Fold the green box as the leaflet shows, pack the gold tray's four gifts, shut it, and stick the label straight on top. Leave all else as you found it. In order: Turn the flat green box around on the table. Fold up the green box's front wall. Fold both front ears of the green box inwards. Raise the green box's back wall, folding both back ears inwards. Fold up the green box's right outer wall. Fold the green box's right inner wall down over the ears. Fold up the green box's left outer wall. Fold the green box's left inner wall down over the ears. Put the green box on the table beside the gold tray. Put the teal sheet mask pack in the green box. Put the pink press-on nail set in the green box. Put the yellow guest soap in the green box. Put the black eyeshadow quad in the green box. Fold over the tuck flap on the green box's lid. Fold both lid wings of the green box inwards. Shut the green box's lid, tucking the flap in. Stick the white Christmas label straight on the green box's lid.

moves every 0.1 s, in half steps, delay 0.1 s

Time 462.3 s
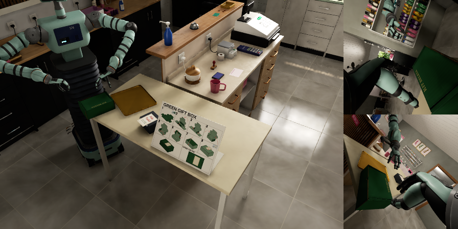C541 R310763622538592496592461496026t512520604i517558606m503559605e204705629 L372768638499589455574531560080t513511603i518411604m504410605e418697727

R492494485 L522484533517448512500t500492501i500513501m500509500
R496496498 L519490524509448509500t500489501i500515501m500512500
L516494516501448506500t500488500i500513500m500512500
L515500510496448504500t500488500i500513500m500512500
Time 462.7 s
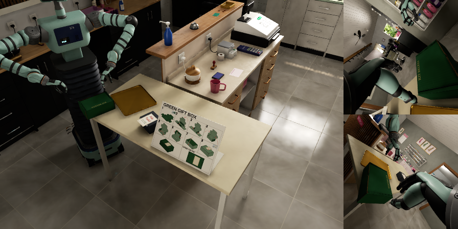C541 R308762617534594499594466497026t512520604i517558606m503559605e209691625 L377765646505594467540528587070t513503605i517423605m504419605e419688730

L513504508494448501500t500488500i500505500m500512500
L513504506492448501500t500489500i500505500m500510500e497544494
L515502506492448501500t500495500m500505500e493542487
L515502506492448501500t500496500m500503500e490546485
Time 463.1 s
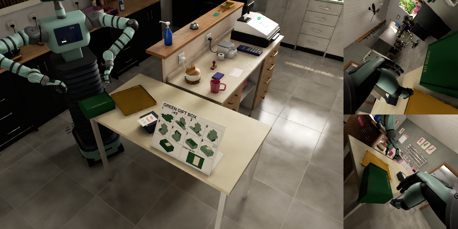C541 R308762617534594499594466498026t512520604i517558606m503559605e209691624 L381766647515593468502532595043t513489605i517434605m504433605e419696731

L513502506492448499500t500499500i500502500m500501500e486552480
L513502506494448499500t500494499i500505499m500503499e482552478
L513504506494448501500t500499500i500501500m500501500e481554478
L515502506492448501500i500499500
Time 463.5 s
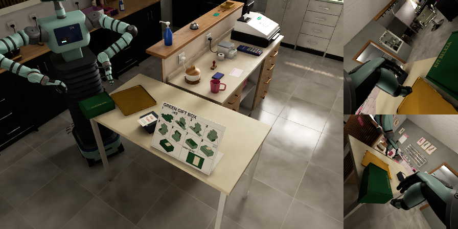C541 R308762617534594499594466498026t512520604i517558606m503559605e209691624 L384767648526592472465536587036t513485604i517437605m504436605e417707727

L515504506492448499500
L516502504494448501500
L516502504494448501500e462564481
L515504506492448499500e453580490
